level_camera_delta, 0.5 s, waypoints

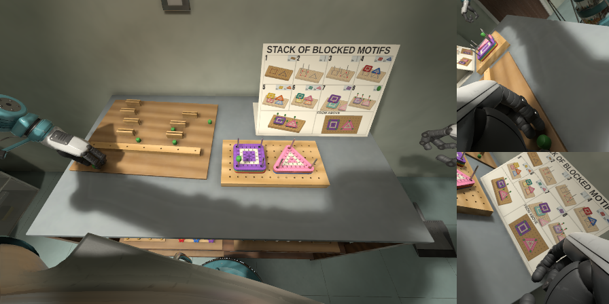R 552 399 272, -7 99 10, -50 -12 86, 9, tips 18 30 107, 18 64 107, 7 43 74. L -439 490 298, 0 100 1, -100 0 7, 25, tips 15 -27 124, 24 -66 125, 6 -67 126. Base. Head 14 55. Camera 521, 0 82 57, 100 0 0

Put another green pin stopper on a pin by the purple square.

R500500500500500500501t500500500i500500500m500500500 L499505500500500500490t500494500i500505500m500506500 B500500500 E500500
